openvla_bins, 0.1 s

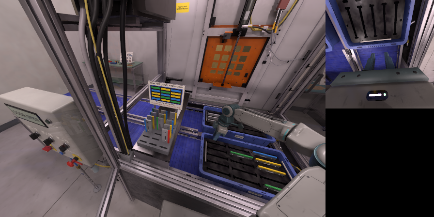R 350 188 727, -10 80 59, -33 53 -78, 27. Base. Head 16 35. Camera 1615, 0 -81 -58

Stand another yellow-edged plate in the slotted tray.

108 118 121 133 120 141 63 128 128 128 128 128
